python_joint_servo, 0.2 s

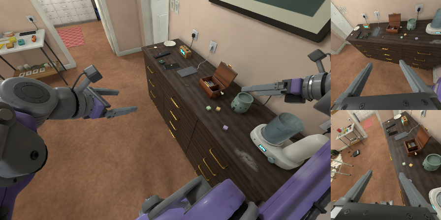R joints 79 -14 79 54 93 119, 238 -449 396, 72 20 -67, -13 -90 -41, 80. L joints -10 -27 69 40 52 107, 352 -5 405, 46 -60 -66, -87 -46 -18, 80. Torso joints 313. Camera 30 -27 727, 58 -22 -79, -36 -93 0
right.servo_j([1.382, -0.253, 1.373, 0.937, 1.617, 2.080])
right.gripper.move(0.080)
left.servo_j([-0.167, -0.478, 1.200, 0.692, 0.907, 1.864])
left.gripper.move(0.080)
torso.move(0.313)

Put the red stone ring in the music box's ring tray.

right.servo_j([1.315, -0.236, 1.389, 0.919, 1.563, 2.108])
left.servo_j([-0.168, -0.475, 1.201, 0.692, 0.907, 1.864])
